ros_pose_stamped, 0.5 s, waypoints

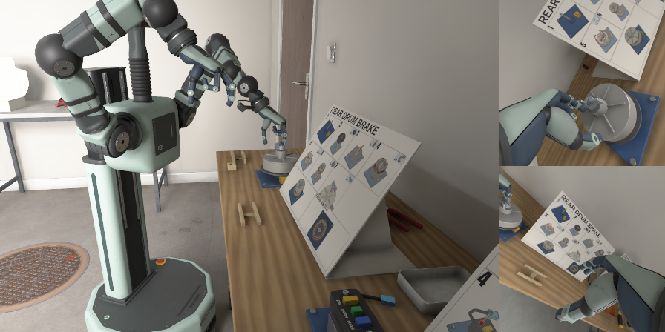R 442 -299 309, -2 0 -100, 98 18 -2, 75, tips 13 -5 104, 20 83 105, 5 83 105, -9 34 56. L 499 70 122, 0 1 -100, -100 -6 0, 30, tips 13 -8 104, 13 -65 105, 5 -36 62, -8 -34 55. Base. Camera 764 -993 421, -30 89 -33, 95 32 0
right_pose: {position: {x: 0.4415, y: -0.2990, z: 0.3090}, orientation: {x: -0.640, y: -0.768, z: 0.008, w: 0.006}}
right_gripper: {position: 0.0750}
right_thumb: {thumb_x: 0.0128, thumb_y: -0.0046, thumb_z: 0.1041}
right_index: {index_x: 0.0202, index_y: 0.0828, index_z: 0.1050}
right_middle: {middle_x: 0.0053, middle_y: 0.0834, middle_z: 0.1053}
right_ring: {ring_x: -0.0085, ring_y: 0.0336, ring_z: 0.0555}
left_pose: {position: {x: 0.4986, y: 0.0700, z: 0.1218}, orientation: {x: -0.727, y: 0.687, z: 0.004, w: 0.002}}
left_gripper: {position: 0.0296}
left_thumb: {thumb_x: 0.0126, thumb_y: -0.0083, thumb_z: 0.1041}
left_index: {index_x: 0.0131, index_y: -0.0648, index_z: 0.1048}
left_middle: {middle_x: 0.0053, middle_y: -0.0363, middle_z: 0.0623}
left_ring: {ring_x: -0.0082, ring_y: -0.0337, ring_z: 0.0555}
base: {forward: 0.0000, left: 0.0000, turn_left: 0.000}

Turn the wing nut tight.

right_pose: {position: {x: 0.4425, y: -0.3021, z: 0.3077}, orientation: {x: -0.640, y: -0.768, z: 0.007, w: 0.007}}
right_gripper: {position: 0.0748}
right_thumb: {thumb_x: 0.0127, thumb_y: -0.0046, thumb_z: 0.1041}
right_index: {index_x: 0.0201, index_y: 0.0833, index_z: 0.1051}
right_ring: {ring_x: -0.0086, ring_y: 0.0335, ring_z: 0.0550}
left_pose: {position: {x: 0.4808, y: 0.0432, z: 0.1193}, orientation: {x: -0.658, y: 0.753, z: 0.005, w: 0.002}}
left_gripper: {position: 0.0323}
left_index: {index_x: 0.0118, index_y: -0.0705, index_z: 0.1058}
left_middle: {middle_x: 0.0053, middle_y: -0.0363, middle_z: 0.0624}
left_ring: {ring_x: -0.0082, ring_y: -0.0339, ring_z: 0.0550}
